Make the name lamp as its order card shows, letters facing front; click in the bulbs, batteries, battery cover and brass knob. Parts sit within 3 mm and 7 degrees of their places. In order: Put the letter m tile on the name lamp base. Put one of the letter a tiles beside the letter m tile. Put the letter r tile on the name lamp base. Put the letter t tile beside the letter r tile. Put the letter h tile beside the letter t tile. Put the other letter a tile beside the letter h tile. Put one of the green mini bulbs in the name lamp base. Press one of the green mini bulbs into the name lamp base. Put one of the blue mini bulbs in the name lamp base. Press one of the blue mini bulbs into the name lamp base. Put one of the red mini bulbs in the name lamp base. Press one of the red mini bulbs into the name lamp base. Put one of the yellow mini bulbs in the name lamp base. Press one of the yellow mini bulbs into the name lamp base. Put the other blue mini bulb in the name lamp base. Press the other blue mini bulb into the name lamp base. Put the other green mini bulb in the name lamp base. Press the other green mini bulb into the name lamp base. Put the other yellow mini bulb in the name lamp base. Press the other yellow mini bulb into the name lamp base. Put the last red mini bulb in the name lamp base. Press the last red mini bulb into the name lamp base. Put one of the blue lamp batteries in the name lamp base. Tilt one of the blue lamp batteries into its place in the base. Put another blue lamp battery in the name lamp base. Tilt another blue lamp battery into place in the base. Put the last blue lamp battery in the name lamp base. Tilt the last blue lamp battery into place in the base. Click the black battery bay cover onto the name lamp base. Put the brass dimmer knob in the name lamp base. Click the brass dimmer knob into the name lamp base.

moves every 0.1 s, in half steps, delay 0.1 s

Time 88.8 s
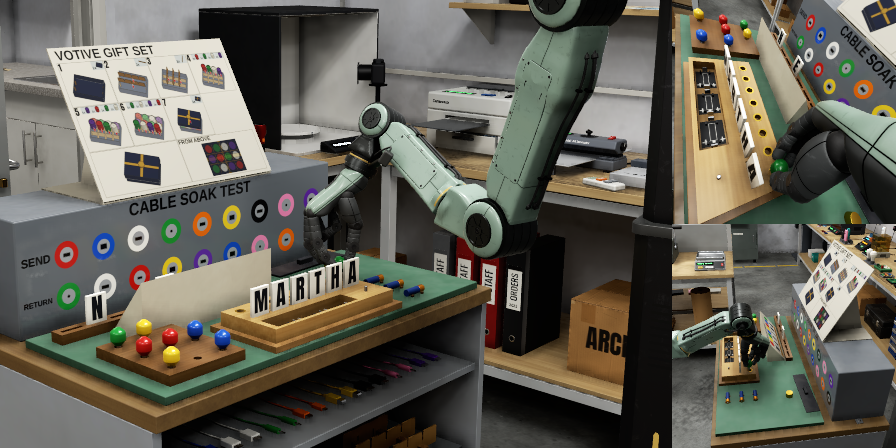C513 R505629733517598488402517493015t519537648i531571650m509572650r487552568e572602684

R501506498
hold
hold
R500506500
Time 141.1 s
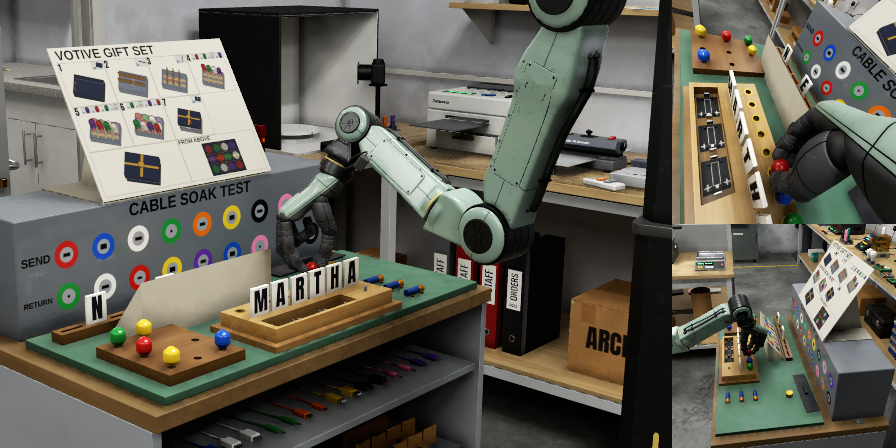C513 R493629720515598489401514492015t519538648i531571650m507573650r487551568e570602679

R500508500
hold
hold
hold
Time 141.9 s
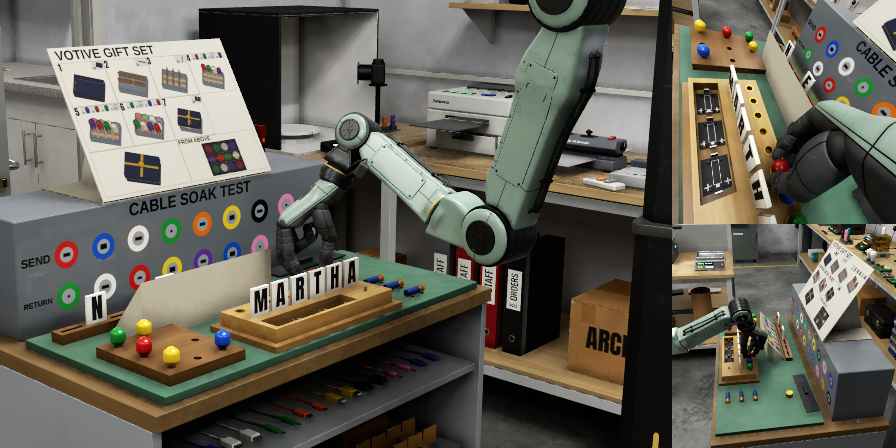C513 R493632720515598488401514492017t520536649i531572651m507573651r487551568e571603678

R500496500t499500500i500501500m500501500
R500488500t500499500i500502500m500501500
R498480499504500499500t500495500i500506500m500506500r500500501
R496476499506500500500i500506500r500498506
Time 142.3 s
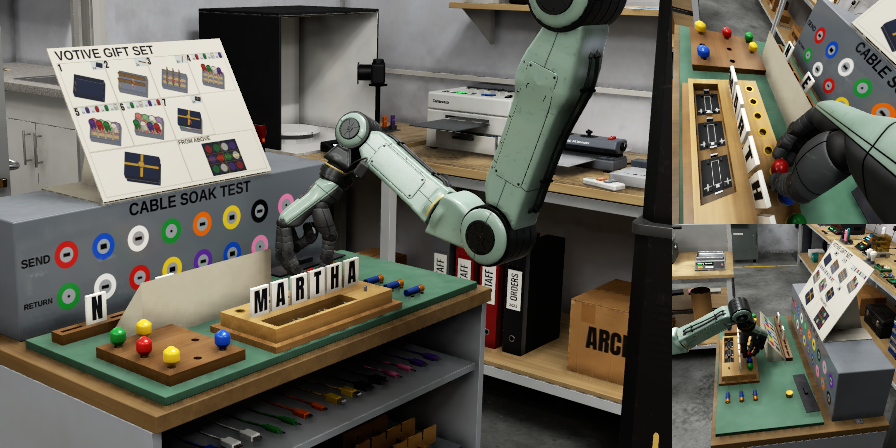C513 R493631720515598489401514493020t519535649i531574650m507575651r487551568e571603678

R489484497509500498500t500498500i500505500r500499506
R480494496511498499500r500499507
R480500496513498500500t500501500r500499506
R484502497513498500500m501499499r500499505
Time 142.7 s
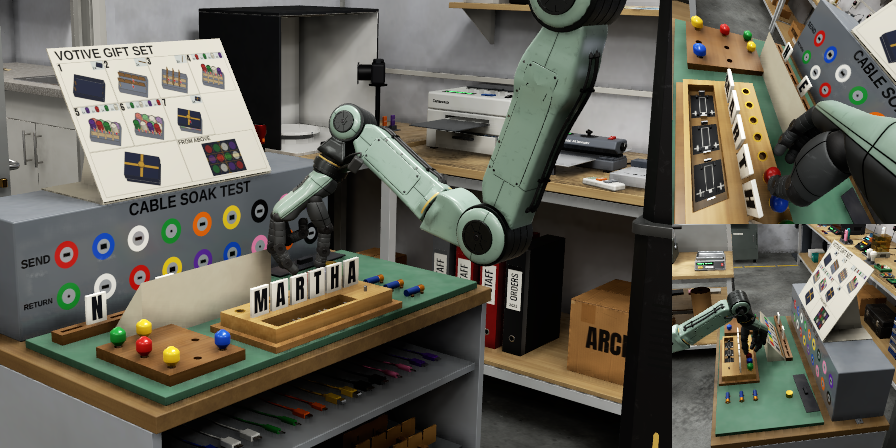C513 R490628720516599497401515493029t519532649i531580650m507580651r487550575e569602677

R492500498r500499503
R498498499502500501500
R500500500
hold
hold
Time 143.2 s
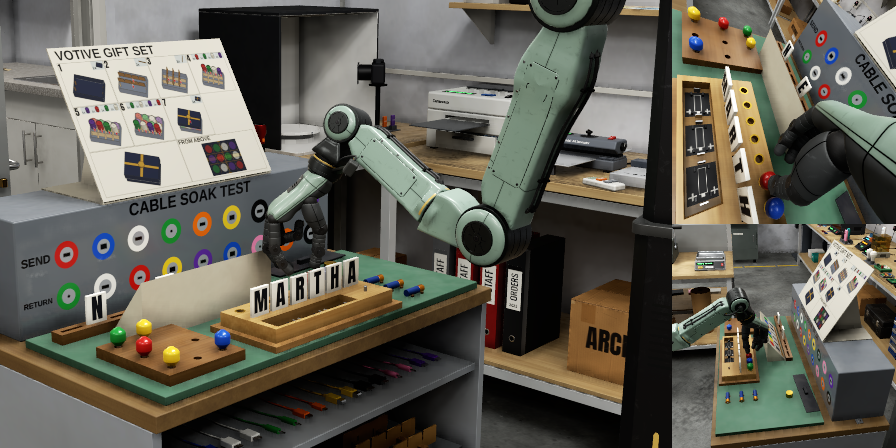C513 R488628720516599501401516493028t519532649i531580650m508579650r487548579e569603676

hold
R500504500
R500510500
R502516501
R502522501
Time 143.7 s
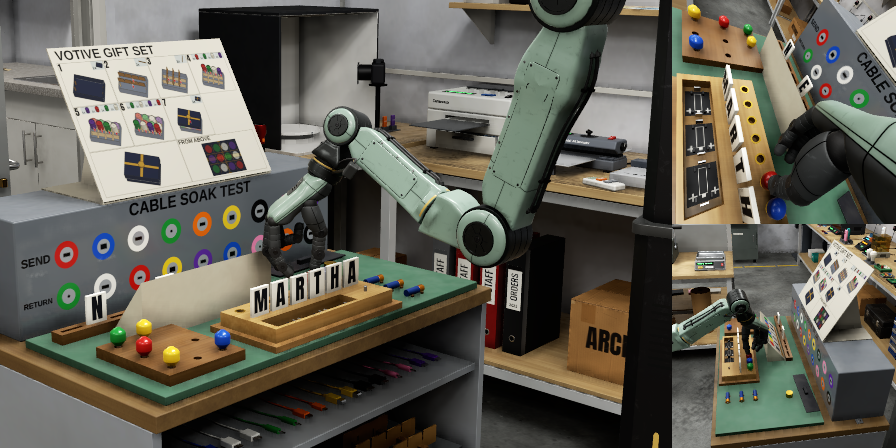C513 R488629719516599501401516493028t519532649i531580650m508579650r487548579e569603676

R502530501
R500538500t501501500
R500540500
R502538501t501502501
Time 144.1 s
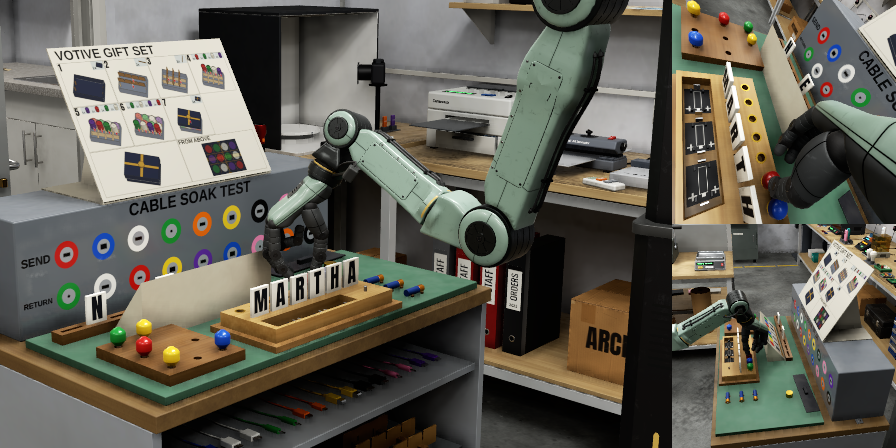C513 R488630720516599502402516494030t519531648i531580650m508579650r487548579e569603676

R502524501t502503501
R500508500
R500496500t502503501
R500486500
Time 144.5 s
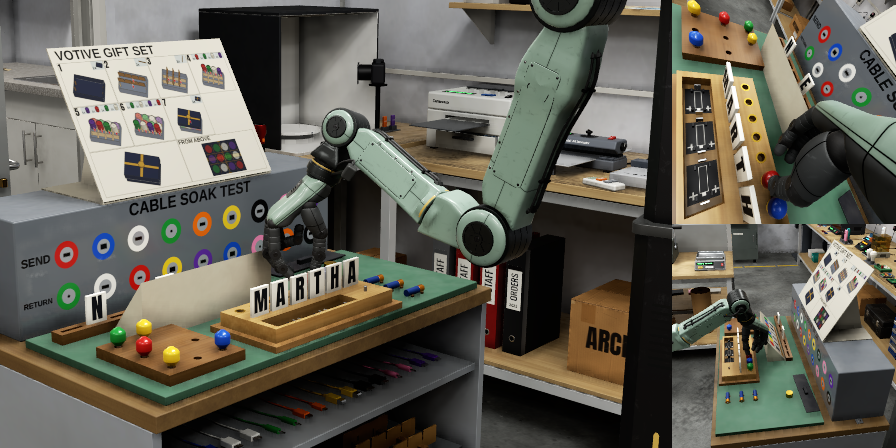C513 R488630720517598502402517493028t520532649i531580650m508579650r487548579e568603676

R501486498
hold
Rt499499500
hold
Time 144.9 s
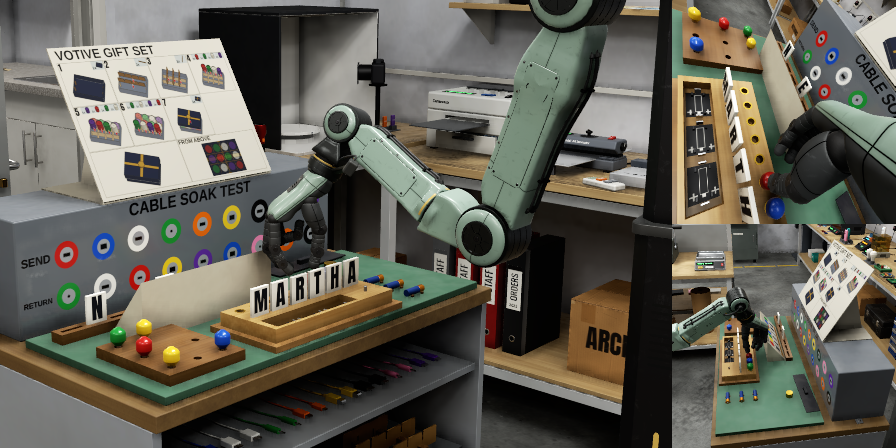C513 R488628719516599501402516493026t520534649i531580650m508579650r487548579e568603676

R500498500t499498500m500501500
R497484497t500497500i500502500m500502500
R493472488m500502500
R481468465
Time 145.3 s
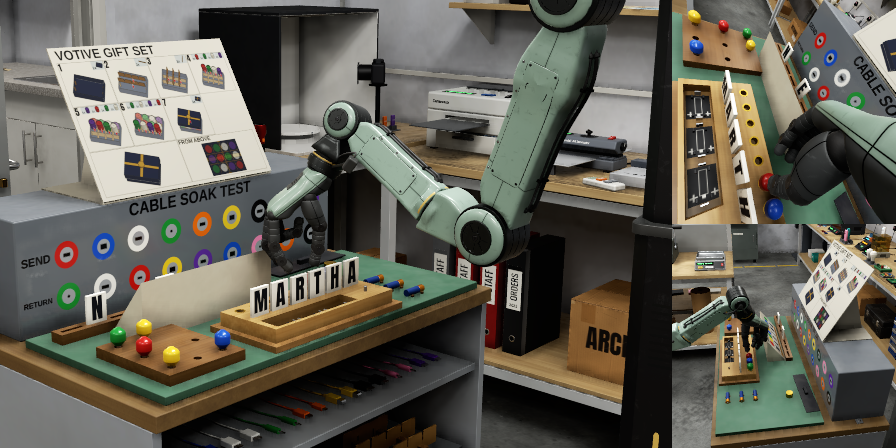C513 R488625719516599501401516493030t520532649i531581650m508581650r487548579e568602677

R470474441498500499500
R458482423496500499500
R453490413496500501500
R452496408496500501500
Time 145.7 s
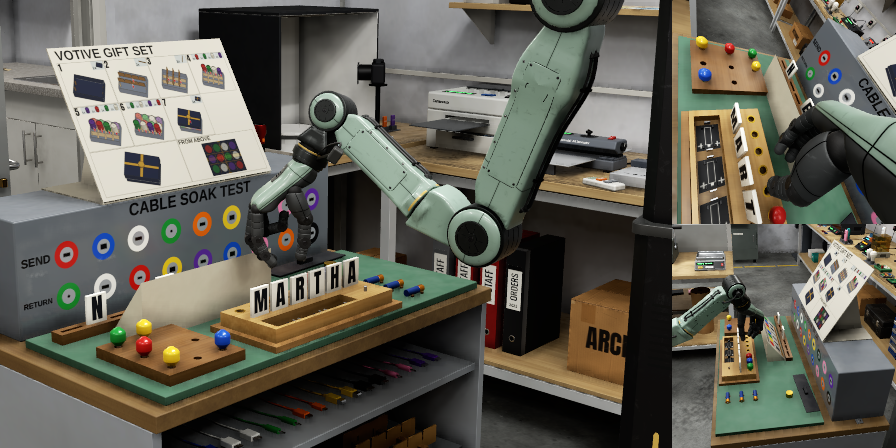C513 R480620705516599500402516493032t520531649i531582650m508581650r487548579e565602674

R452500408496500501500
R452502408496500501500
R452506408494500500500
R452508408
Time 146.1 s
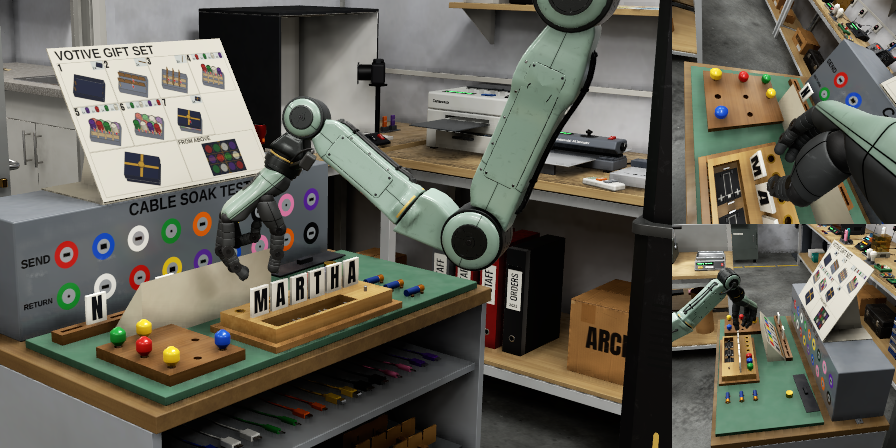C513 R470620684516599497402516493032t520531649i531582650m508581650r487548579e561602669

R452508408495502503500
R454508409495502503500
R454510409496500501500
R452512408496500501500
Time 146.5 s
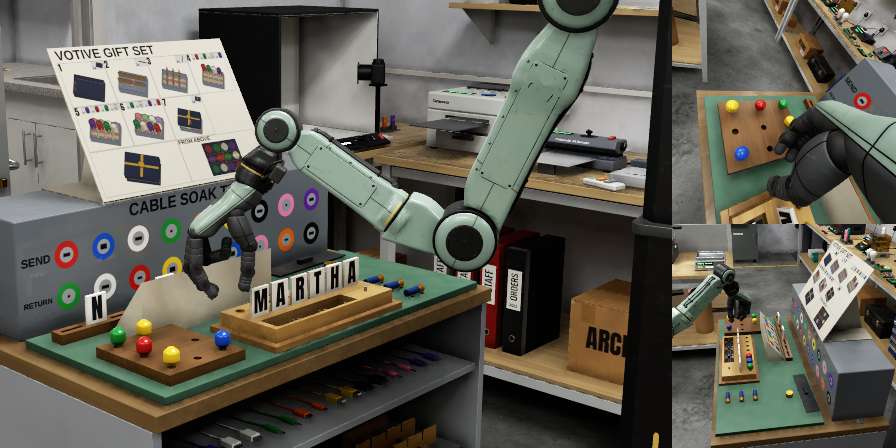C513 R459622663516599494401516493032t520531649i531582650m508581650r487548579e556600663

R452514408493500502500
R454516411
R454520415495500503500
R460524425
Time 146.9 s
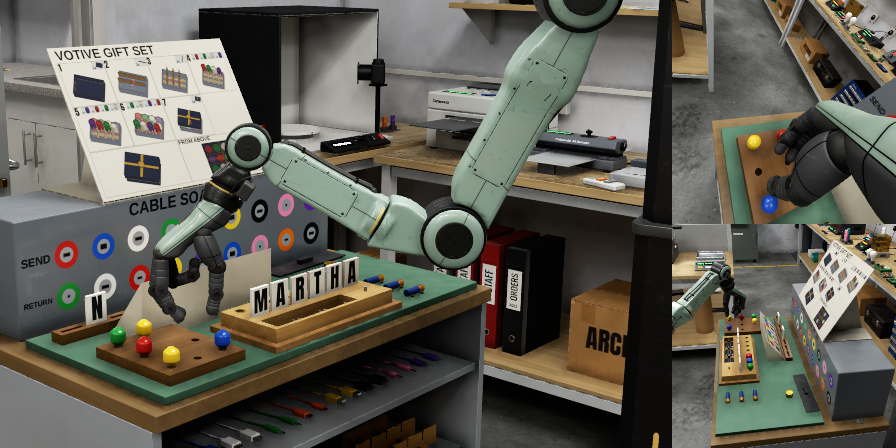C513 R449626643516598491401515492032t520531649i531582650m508581650r487548579e549598657

R468530440498502501500
R481532465
R493534488
R498532499
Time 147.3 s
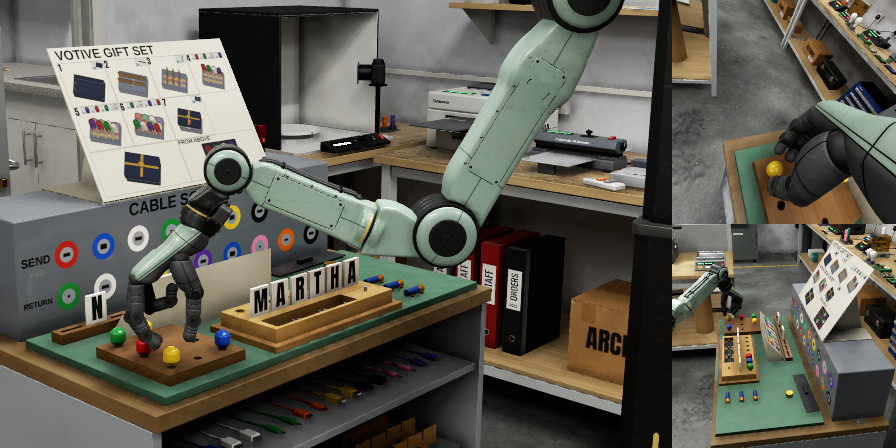C513 R443632632516598489401515493032t520531649i531582650m508581650r487548579e545596652

R501528502
R501518502
hold
hold
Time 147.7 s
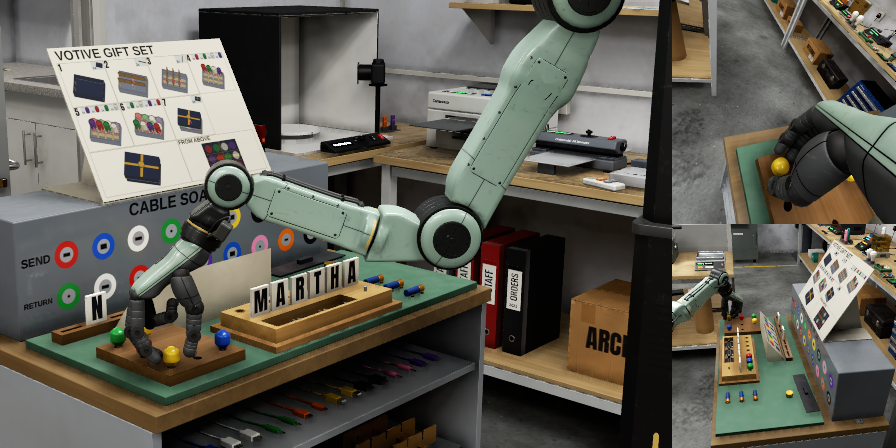C513 R443637632516598489401515493032t520531649i531582650m508581650r487548579e547596652

hold
Rt500505500i500495500m500497500
Rt500507500i500494500m500495500
Ri500494500
Rt500505499i500494499m500495500
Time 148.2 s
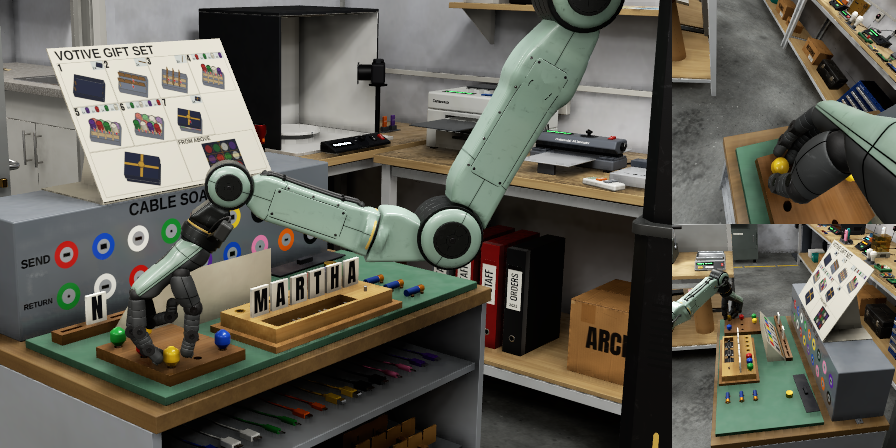C513 R443637632515598489401515493022t520536649i531577650m508578650r487548579e547597652

Rt500505499i500494499m500495500
Rt499500500i500497500m500495500
Rt500504499i499498500m500499499
Rt501510497i499497499m499498498r500500497
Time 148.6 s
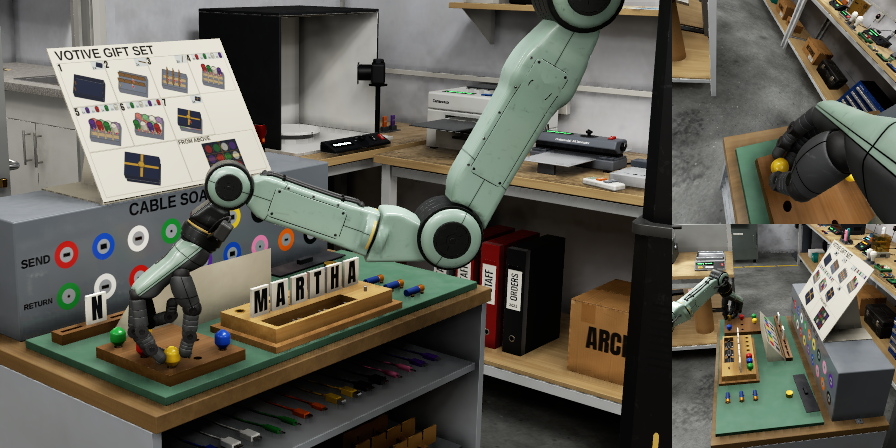C513 R443637632515598489401515493018t520536649i531573650m509574650r487548579e547597652

Rt501512496i499496498m499497498r500500496
Rt501510497
R500488500t501509498i499494498m500495498r500500497
R500470500t501509498i499493498r500500497
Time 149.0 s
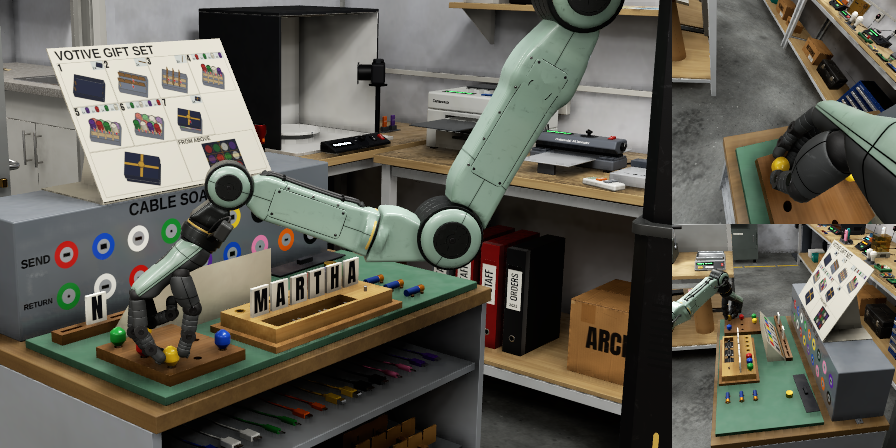C513 R443637632515598489401515493015t520540648i531574650m508575650r487548575e547597652

R501454502t501510498r500500497
R505444506m500495498r500501497
R509440517t501511497r500501497
R519442535t501512497m500494498r500501497
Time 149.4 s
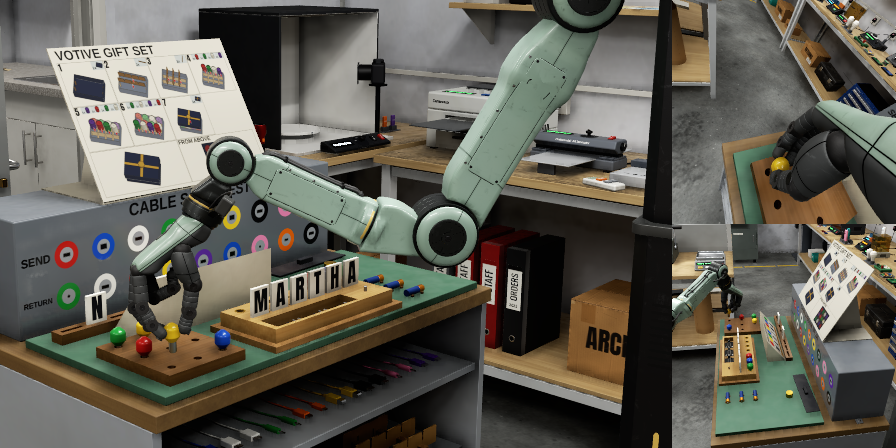C513 R443627633515598489401514493015t520539648i531573650m508575649r487549571e545596652

R529448557r500501497
R540458575
R547470585r500502498
R550480590
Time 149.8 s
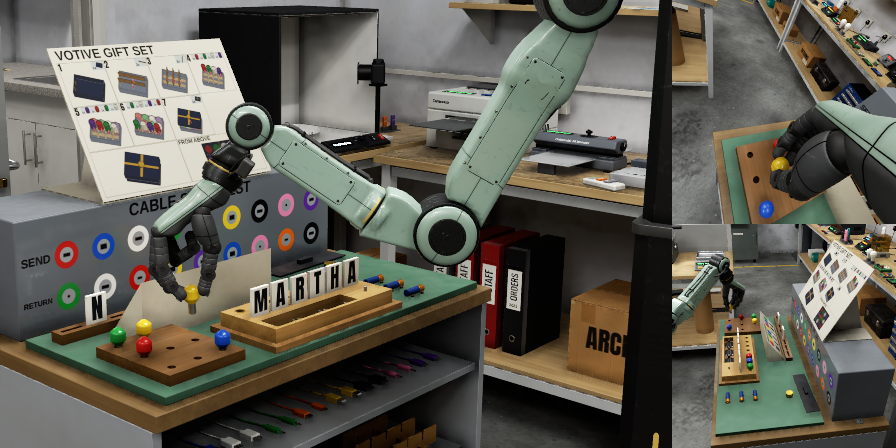C513 R451616646515598489401514493015t520540649i531573650m508575650r487550568e547596657

R550486592
R551494595
R551498595
R551500595
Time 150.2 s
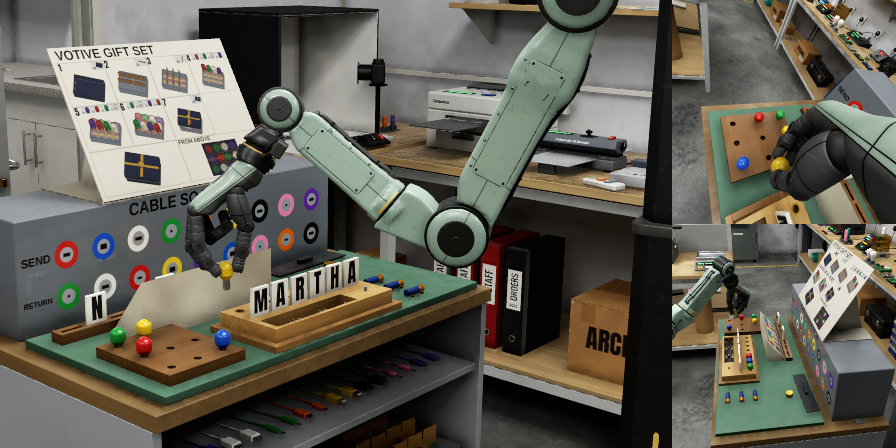C513 R462613666515598489401514493015t520540649i531573650m508575650r487552567e553599664

R551502595
R551506595
R550508592
R550510592
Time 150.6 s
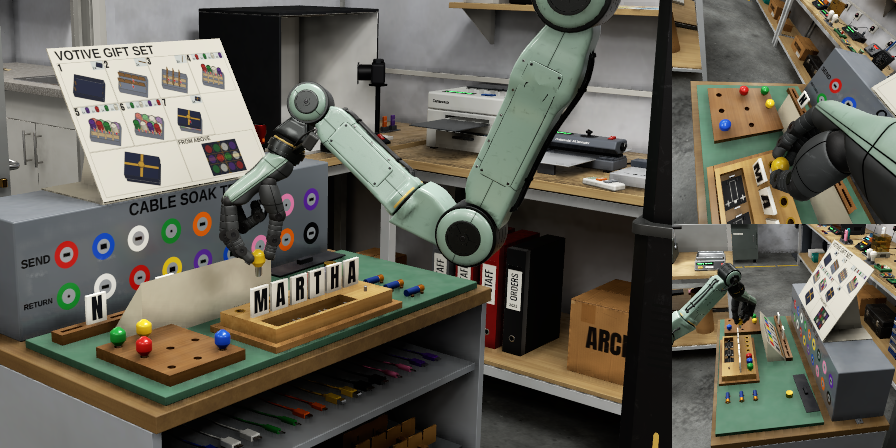C513 R472614685515598489401514493015t520540649i531573650m508575650r487552567e559601671

R548516590
R547524587502498501500
R540534575
R529544555
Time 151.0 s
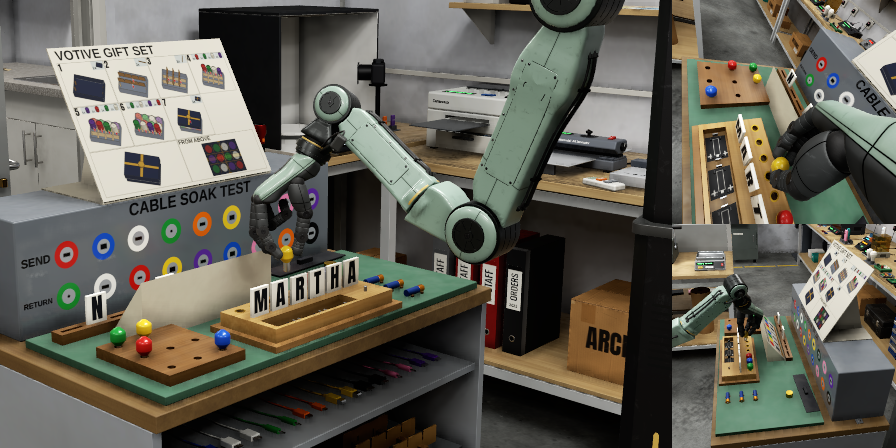C513 R484618707514598489401513492015t520540649i531573650m508575650r487552567e564601676

R517544532
R507538512
R501526502
hold
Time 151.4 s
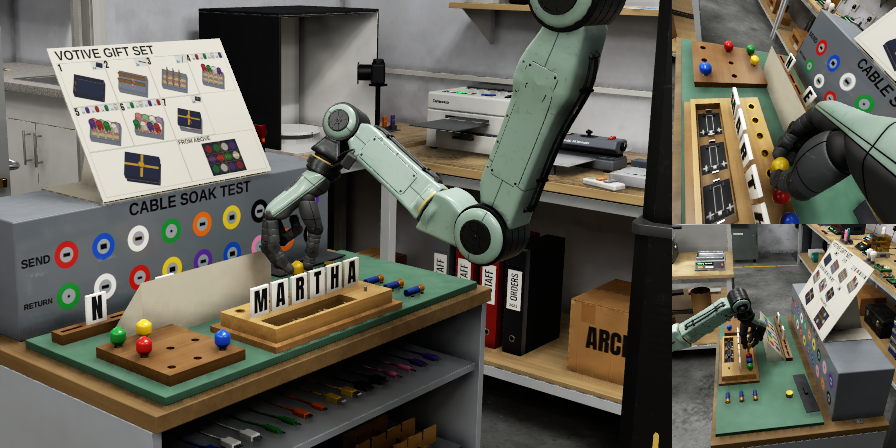C513 R487627713515598489401514492015t520540649i531573650m508575650r487552567e568602677

hold
hold
R504504501497502503500
R506506502495502509500
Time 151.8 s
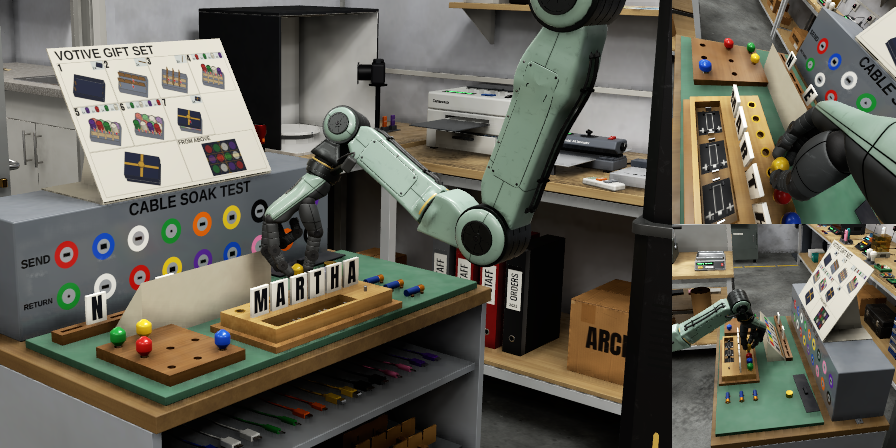C513 R487628713514598489401514492015t520540649i531573650m508575650r487552567e568602676

R504508501
R502508501
R500508500
R498506499
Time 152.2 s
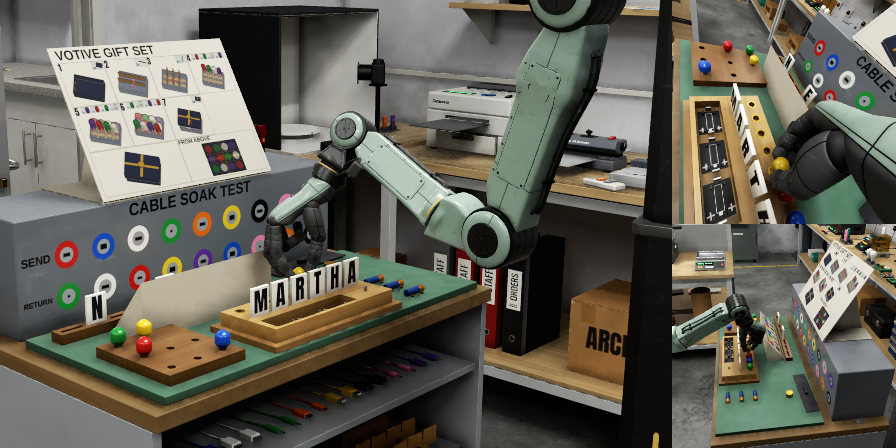C513 R488630713511599487401510493015t520540649i531573650m508575650r487552567e571603676

R500504500
hold
hold
hold
R500508500t501506498i499496499m500497499
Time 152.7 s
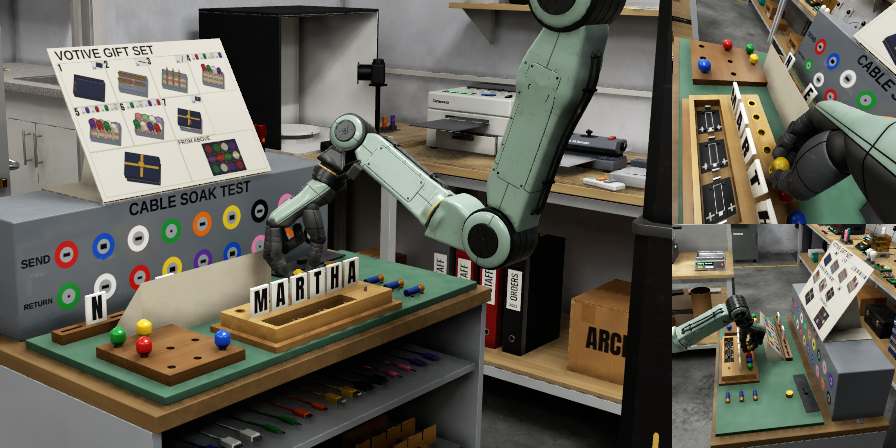C513 R488630714511599487401510493015t520540649i531573650m508575650r487552567e571603675

R500514500t500500499i500499500m500499500
R500510500t500499500i500501500m500501500
hold
R500496500t500499500i500501500m500501500
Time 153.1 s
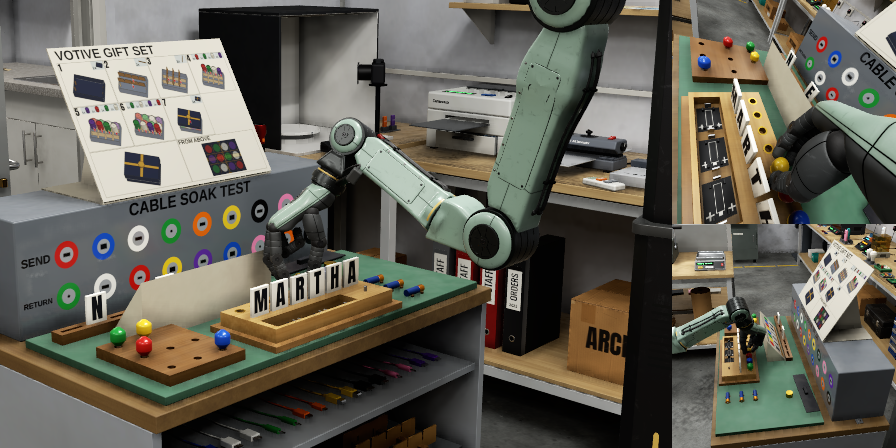C513 R488632714511599487401510493017t520538648i531574650m508575650r487552567e572604675

R501490498i500501500m500502500
R499480498502498499500t500496500i500505500m500505500
R494476498507498498500
R484484497509500497500t500497500m500502500r500498504
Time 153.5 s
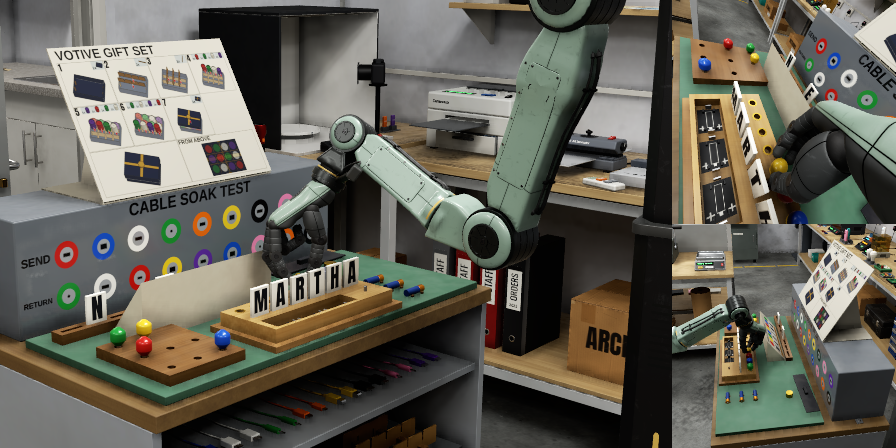C513 R488630713511599488401510492022t519536648i531576650m508578650r487552567e571603675

R476494495512500495500m500499500r500497507
R476500495514498494500t500499500m500499500r500497508
R481500494514498496500i499500500r500499507
R490500497509500498500r500500505
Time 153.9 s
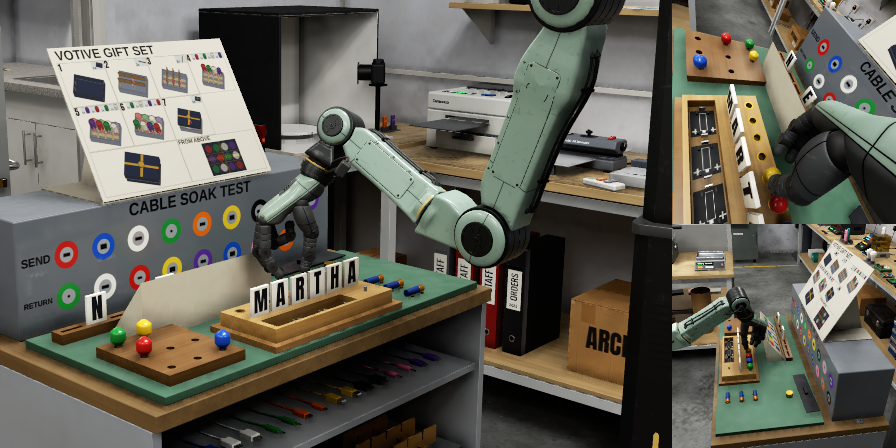C513 R484628713515599497401515493027t519533648i531580650m508580650r487549574e567602675

Rr500500503
R500500500r500500502
hold
hold
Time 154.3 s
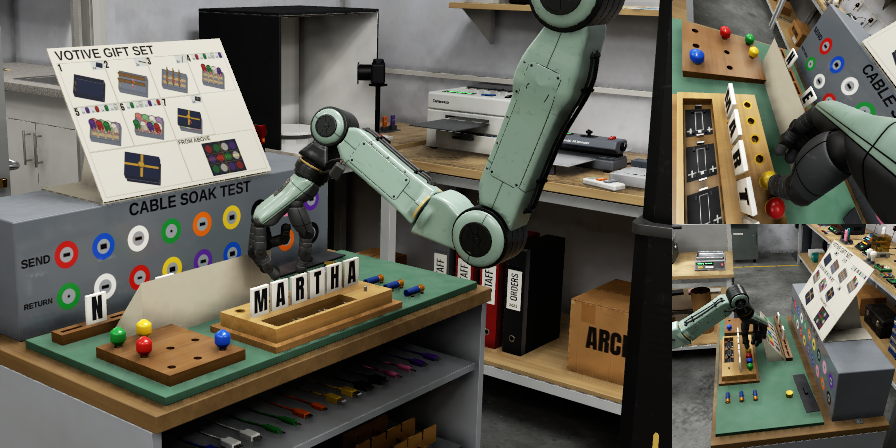C513 R482628713516599501401516493028t519533649i530580650m508580650r487548579e567602674

R501504498
R501508498
R500516500
R502522501
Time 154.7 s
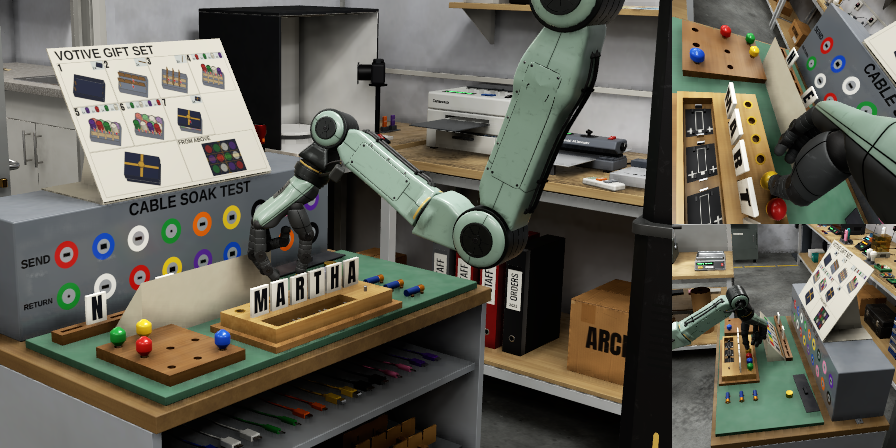C513 R482629713515599501401515493028t519533649i530580650m508580650r487548579e567603674

R502530501
R502540501
R500540500
R502538501t501502501
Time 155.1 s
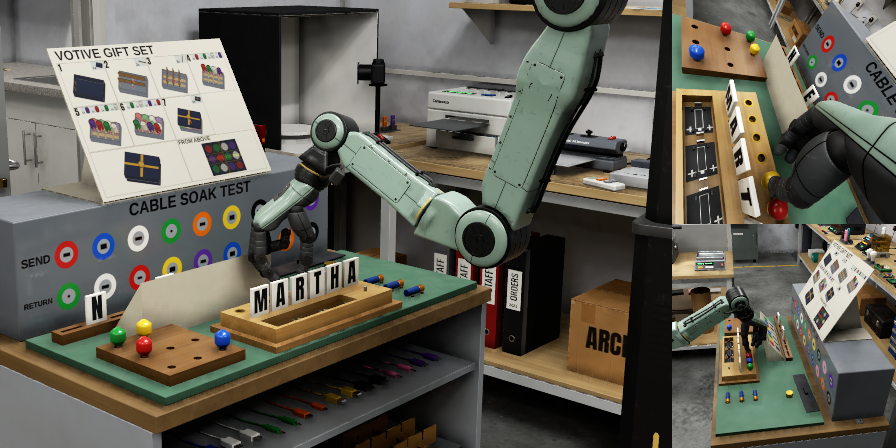C513 R482630713516599502401516493029t519531648i530580650m508580650r487548579e567602674

R502524501
R502508501
R500496500t502502501
R500486500499500502500t501502501
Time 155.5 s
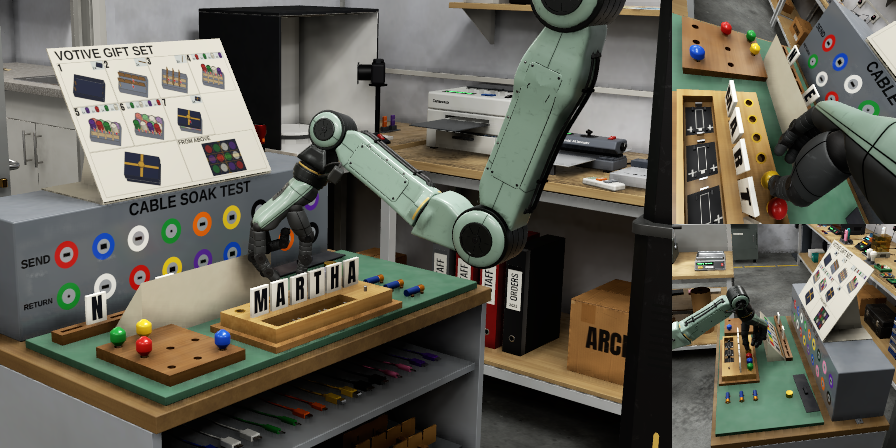C513 R482630713517599501402517493028t519532649i530580650m508580650r487548579e567603674

R502488501
R500494500t500501500
R500498500t500499500
hold
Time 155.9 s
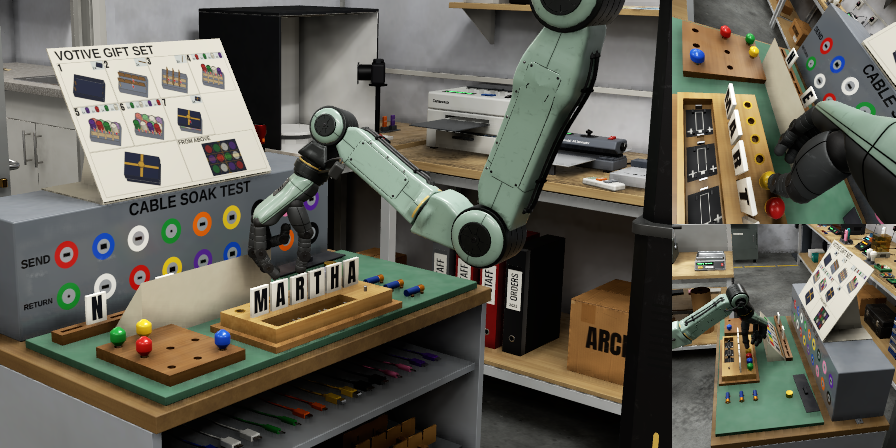C513 R482628713516599501402516493026t520534649i530580650m508580650r487548579e566602675

R500498500
R499482496t499497499i500502500m500502500
R496464486
R488460465498500499500
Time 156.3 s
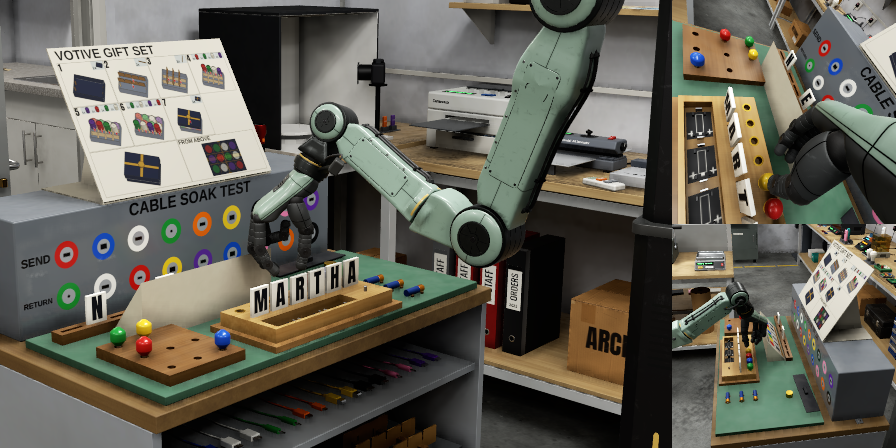C513 R482625712516599501401516493030t520532649i530581650m508581650r487548579e566602675

R477468443496500501500
R469480422496500501500
R464490406494500500500
R464498397494500500500
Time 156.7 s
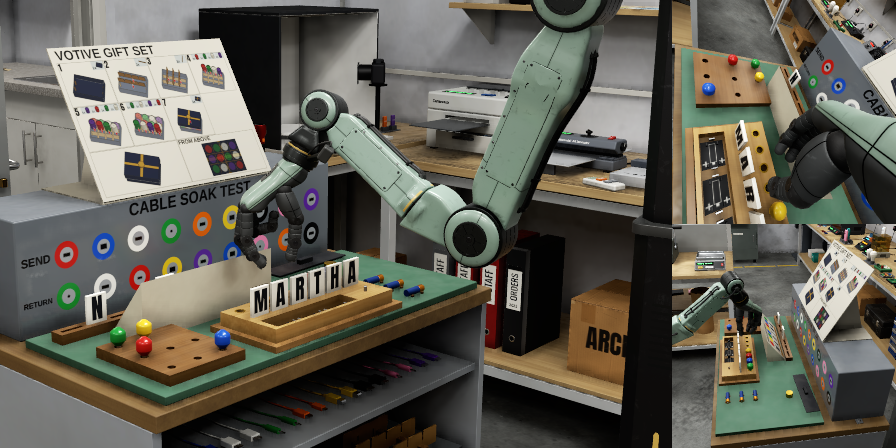C513 R477619698516599499401515493032t519530648i530582650m508582650r487548579e563602673

R464504397494502500500
R462508399492502500500
R461512401492500500500
R463520401493500502500
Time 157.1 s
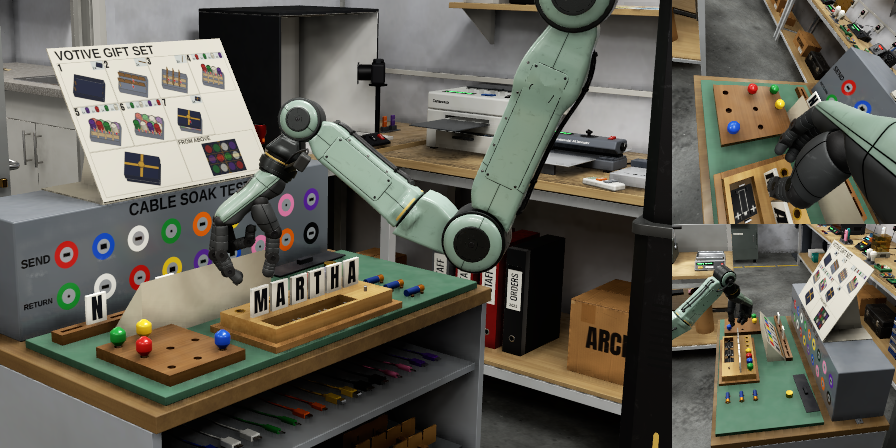C513 R468620675516598494402516493032t519530648i530582650m508582650r487548579e561602666

R466528404493500502500
R470536418
R477542439495500503500
R486546464
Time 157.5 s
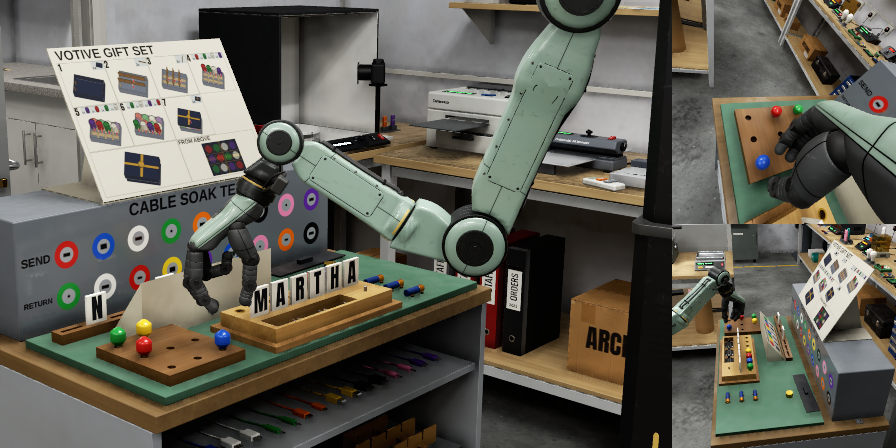C513 R462625656516598491402516492032t519530648i530582650m508582650r487548579e559602660

R496546486
R499540498
R500532500
R501518502
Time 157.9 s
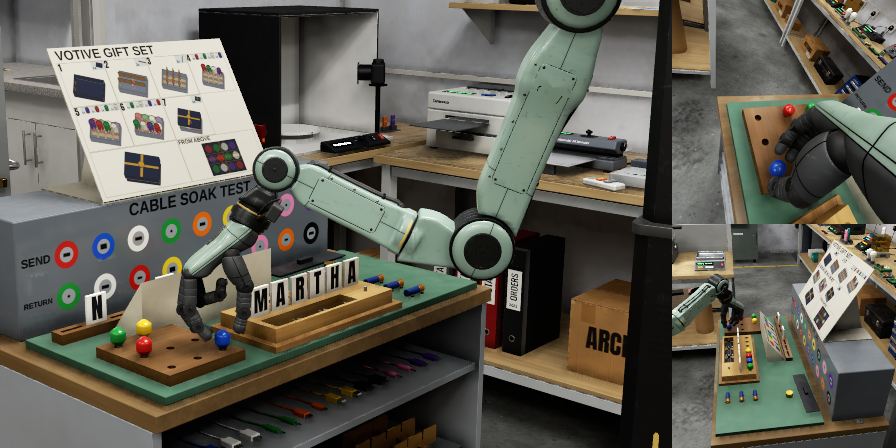C513 R459636651515598489401515492032t519530648i530582650m508582650r487548580e561602659

R501506502
hold
hold
Rt500503500i500496500m500497500
Rt500505500i500494500m500495500
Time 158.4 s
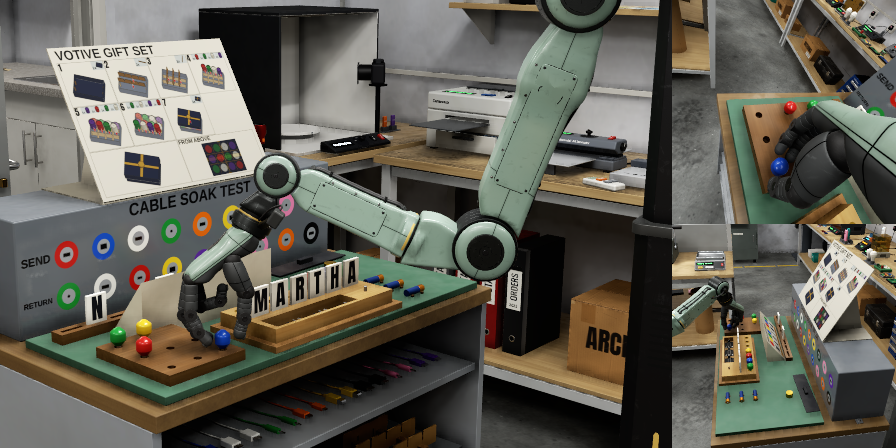C513 R460637651515598489401514492032t519530648i530582650m508582650r487548580e562603659

Ri500494500m500495500
Rt500504500i500494500m500495500
Rt500503500i500494500m500495500
Rt500503500i500494500m500495500
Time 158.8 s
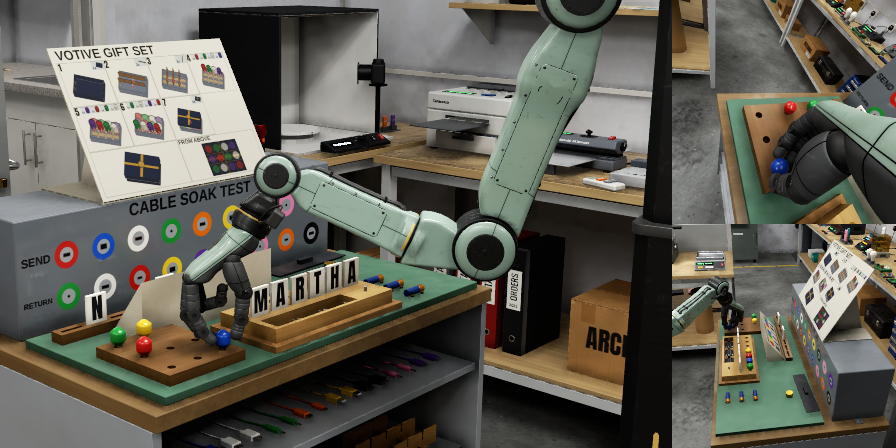C513 R460637651515598489401514492020t519536648i531574650m508575650r487548580e562603659

Rt500498500i500499499m500498500
Rt501504499i500497499m500499499
Rt501510497i499496498m500497498r500500497
Rt501512497i499495498m500496498r500500496
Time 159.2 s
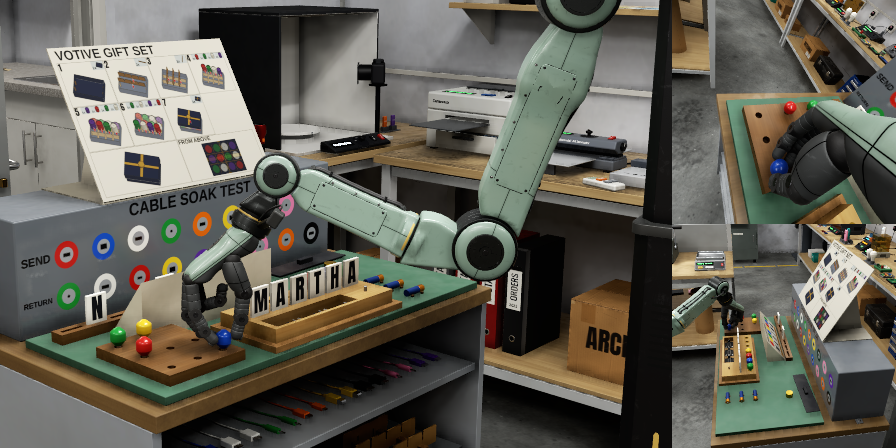C513 R460637651515598489401514492018t519535648i531572650m508573650r487548579e562603659

R500490500
R500472500i499494498r500500497
R500454500m499495498r500500497
R501444502t501507499i499495499m499496499r500500497
